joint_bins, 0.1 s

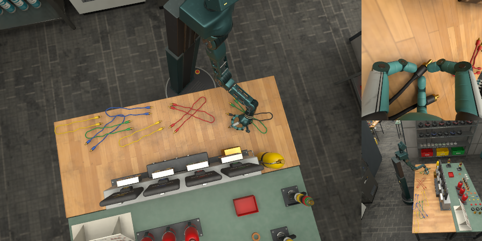R joints 0 18 70 -29 -63 166, 493 -139 11, -23 -61 -76, -94 -5 33, 25, tips 0 -20 136, 18 10 137, -18 11 137. Torso joints 710. Base. Camera 327 -520 1482, -9 11 -99, 74 67 0

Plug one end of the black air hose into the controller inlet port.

128 128 128 128 128 128 30 128 132 127 124 126 126 131 125 126 128 128 128 128
